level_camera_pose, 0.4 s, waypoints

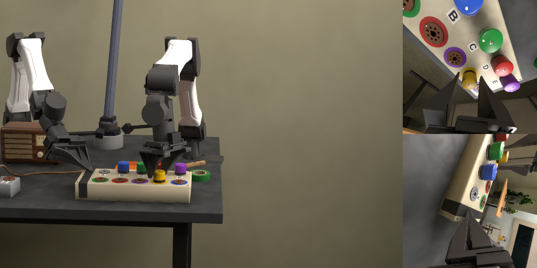R -292 559 1759, 52 56 -65, 48 -82 -32, 0. L -105 543 1688, 10 99 -9, 72 -1 69, 44. Camera 618, 1 25 97, 100 -2 0
R427640690552556435548418468000 L474636672510599491572499569044

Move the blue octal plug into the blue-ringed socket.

R427640690550556435549419467000 L470631674511599491572498569043
